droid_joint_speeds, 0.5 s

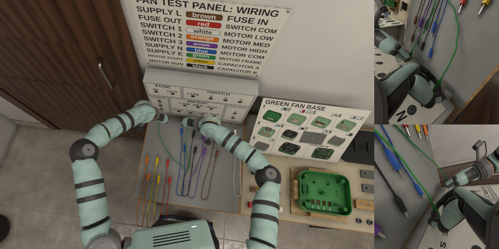R joints 90 31 -75 70 94 -43 -31, 652 42 56, 50 0 -87, 0 100 0, 1, tips 15 29 91, 15 47 92, 5 38 53. L joints 110 51 -116 76 134 -42 -58, 650 187 48, 37 32 -87, 0 94 35, 1, tips 15 -30 90, 15 -48 91, 5 -38 52. Torso joints 176. Base. Camera 223 -11 1146, 35 5 -93, 14 -99 0

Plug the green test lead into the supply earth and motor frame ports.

[0.00, 0.00, 0.00, 0.01, 0.00, 0.00, 0.01, 1.00, -0.001, -0.009, 0.007, -0.003, 0.008, 0.008, 0.000, 0.000, 0.000, 0.00, 0.00, 0.00, 0.00, 0.00, 0.00, 0.01, 1.00, -0.004, 0.021, 0.013, -0.003, -0.016, 0.014, 0.000, 0.000, 0.000, 0.000, 0.000, 0.000, 0.000]
